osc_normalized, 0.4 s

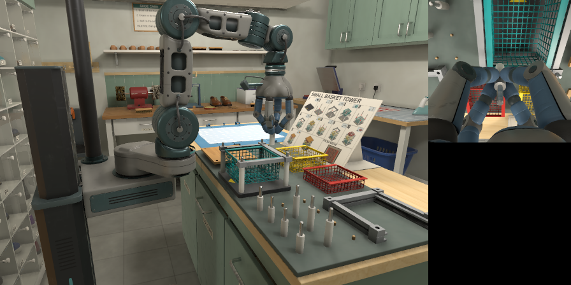R 445 -181 204, 0 -1 -100, 80 60 0, 10, tips 0 -14 157, 15 0 157, 0 15 157, -14 0 157. Base. Camera -86 -868 391, 42 87 -26, 90 -43 -1

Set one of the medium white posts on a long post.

[0.204, 0.495, 0.038, 0.000, 0.000, 0.000, 1.00, 0.000, 0.000, 0.000, 0.000, 0.000, 0.000, 0.000, 0.000, 0.000, 0.000, 0.000, 0.000, 0.000, 0.000, 0.000]
